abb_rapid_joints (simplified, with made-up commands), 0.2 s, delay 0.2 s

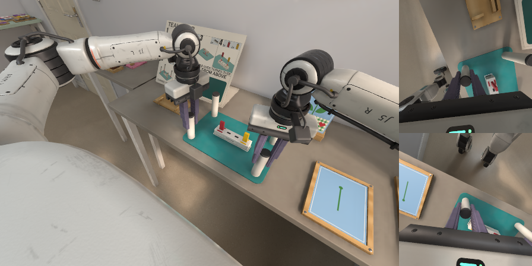R joints 89 1 -85 78 -92 94 -121, 450 60 78, 0 0 -100, -30 96 0, 27. L joints 88 62 -85 104 -90 93 121, 451 320 76, 0 0 -100, 98 -19 0, 27. Torso joints 382. Base. Camera 134 47 467, 55 41 -73, 59 -81 0
T_ROB_R: MoveAbsJ [88.5,1.2,-85.4,77.9,-92.3,93.9,-120.7], v10, fine, tool0;
T_ROB_R: g_MoveTo 27.2;
T_ROB_L: MoveAbsJ [88.0,61.9,-85.2,103.6,-90.2,93.0,121.0], v10, fine, tool0;
T_ROB_L: g_MoveTo 27.2;
Set_torso [381.8];
Set_base [0.0,0.0,0.0];

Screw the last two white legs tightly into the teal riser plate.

T_ROB_R: MoveAbsJ [87.7,1.1,-84.3,77.9,-93.6,94.9,-85.9], v30, fine, tool0;
T_ROB_R: g_MoveTo 22.4;
T_ROB_L: MoveAbsJ [89.3,61.9,-86.9,103.5,-89.6,92.4,86.2], v40, fine, tool0;
T_ROB_L: g_MoveTo 22.3;
